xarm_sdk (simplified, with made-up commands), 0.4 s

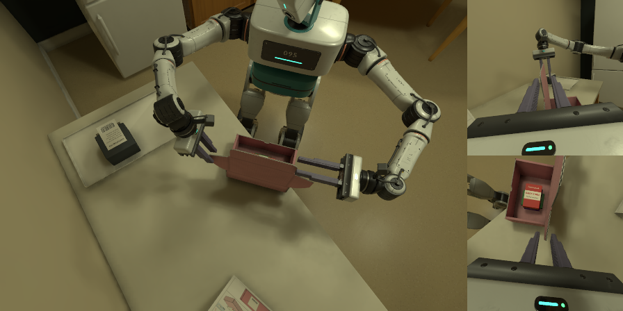R 567 -168 973, -1 36 -93, 100 1 -1, 28. L 561 111 1054, 2 -100 0, -100 -2 1, 30. Base. Camera 885 -13 1808, -37 -9 -92, -27 96 1
right.set_servo_cartesian([567.5, -168.2, 973.3, -179.6, -20.8, 90.6])
right.set_gripper_position(185)
left.set_servo_cartesian([561.0, 111.0, 1053.9, 88.8, -89.2, 2.5])
left.set_gripper_position(199)
base.move(0.0, 0.0, 0.0)

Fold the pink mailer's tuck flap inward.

right.set_servo_cartesian([568.7, -159.9, 955.3, -179.6, -20.8, 91.1])
right.set_gripper_position(0)
left.set_servo_cartesian([561.6, 89.5, 1053.3, 91.1, -89.2, 0.5])
left.set_gripper_position(0)
base.move(0.1, 0.0, 0.0)
